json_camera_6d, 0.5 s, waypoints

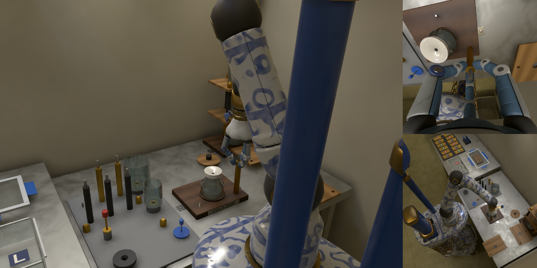R 116 86 1065, -3 90 43, 99 7 -8, 12, tips 0 -14 145, 14 6 146, -11 7 146. Base. Camera 676, 3 -90 -43
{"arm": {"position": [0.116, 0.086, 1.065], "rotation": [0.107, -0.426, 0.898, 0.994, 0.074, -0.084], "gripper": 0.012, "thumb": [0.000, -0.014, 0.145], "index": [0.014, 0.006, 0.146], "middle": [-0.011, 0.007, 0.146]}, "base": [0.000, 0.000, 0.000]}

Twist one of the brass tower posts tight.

{"arm": {"position": [0.116, 0.086, 1.066], "rotation": [0.323, -0.402, 0.857, 0.946, 0.164, -0.279], "gripper": 0.010, "thumb": [0.000, 0.007, 0.133], "index": [-0.013, -0.006, 0.127], "middle": [0.014, -0.009, 0.126]}, "base": [0.000, 0.000, 0.000]}
